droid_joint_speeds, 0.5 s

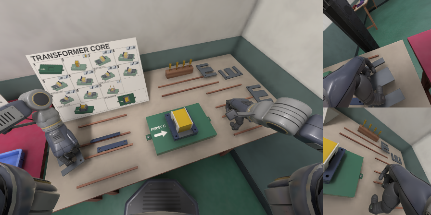R joints 89 86 -100 133 50 -60 54, 382 -270 114, 0 0 -100, 100 0 0, 28, tips 16 17 107, 16 76 108, 6 44 74, -10 40 66, -21 40 59. L joints 82 83 -108 98 107 -99 -125, 260 364 40, -6 9 -99, 80 60 1, 24, tips 17 -20 108, 16 -73 108, 6 -45 63, -10 -43 56, -22 -42 51. Torso joints 520. Base. Head 0 55. Camera 105 0 590, 57 0 -82, 0 -100 0

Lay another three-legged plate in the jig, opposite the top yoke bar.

[0.00, -0.01, -0.01, 0.00, -0.01, 0.00, 0.00, 0.72, 0.000, 0.000, 0.000, 0.000, 0.000, 0.000, 0.000, 0.000, 0.000, 0.000, 0.000, 0.000, 0.000, 0.000, 0.000, 0.03, -0.06, 0.08, 0.09, 0.19, 0.29, 0.72, 0.91, 0.000, 0.000, 0.000, 0.000, 0.000, 0.000, 0.000, 0.000, 0.000, 0.000, 0.000, 0.000, 0.000, 0.000, 0.000, 0.002, 0.000, 0.000, 0.000, 0.00, 0.00]
